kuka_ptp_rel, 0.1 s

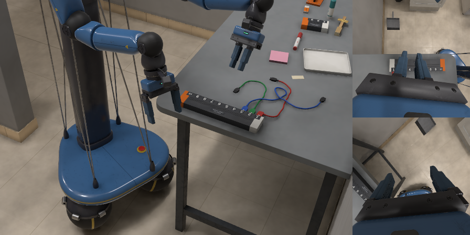R joints -14 19 88 -6 -87 -163, 611 -111 189, 35 -3 -94, -7 -100 1, 88. L joints 11 25 82 38 -100 101, 616 187 245, 19 -57 -80, -97 -25 -5, 22. Torso joints 832. Base. Camera 1512 -795 1174, -58 47 -66, 62 78 1

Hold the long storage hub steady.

R: PTP_REL {A1 -2.05, A2 1.23, A3 -1.64, A4 -0.43, A5 1.07, A6 0.41}
L: PTP_REL {A1 1.42, A2 0.59, A3 -1.74, A4 1.48, A5 0.69, A6 -0.83}
